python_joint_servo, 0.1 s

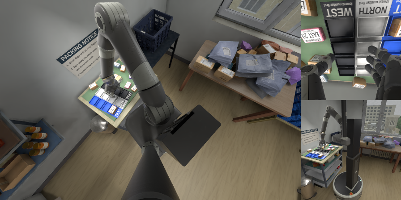R joints 10 51 23 119 -92 18 -23, 543 90 109, 18 4 -98, -29 96 -1, 89, tips 0 -57 176, 30 55 178, 0 55 178, -30 55 178. Torso joints 917. Base. Camera -18 119 983, 27 -24 -93, -66 -75 0
arm.servo_j([0.181, 0.892, 0.395, 2.082, -1.602, 0.313, -0.408])
arm.gripper.move(0.089)
arm.move_thumb(0.000, -0.057, 0.176)
arm.move_index(0.030, 0.055, 0.178)
arm.move_middle(0.000, 0.055, 0.178)
arm.move_ring(-0.030, 0.055, 0.178)
torso.move(0.917)
base.move(0.000, 0.000, 0.000)

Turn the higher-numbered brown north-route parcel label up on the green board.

arm.servo_j([0.231, 0.901, 0.347, 2.037, -1.709, 0.239, -0.321])
arm.gripper.move(0.090)
arm.move_thumb(0.000, -0.058, 0.176)
arm.move_middle(0.000, 0.056, 0.178)
arm.move_ring(-0.030, 0.056, 0.178)
